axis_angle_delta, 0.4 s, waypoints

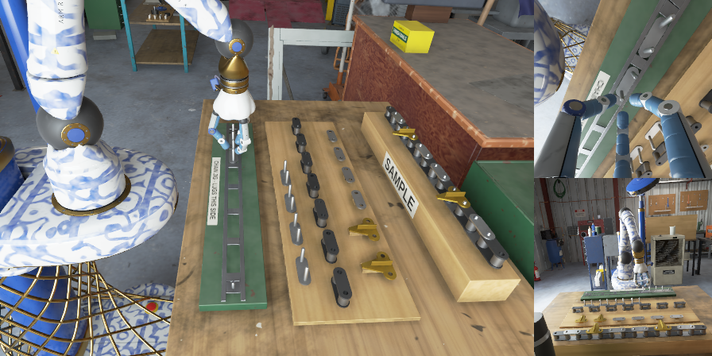R 366 110 72, 0 9 -100, 100 1 0, 23, tips 0 -19 146, 17 10 147, -17 10 146. Base. Camera 382 -628 533, 7 79 -60, 100 -5 5

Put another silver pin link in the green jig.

position: 12.3 -7.1 -0.7; rotation: -1.00 -0.04 0.08 5.2; gripper: 2.3; thumb: 0.0 0.0 0.0; index: 0.1 0.1 0.0; middle: 0.0 0.0 0.0
base: 0.0 0.0 0.0
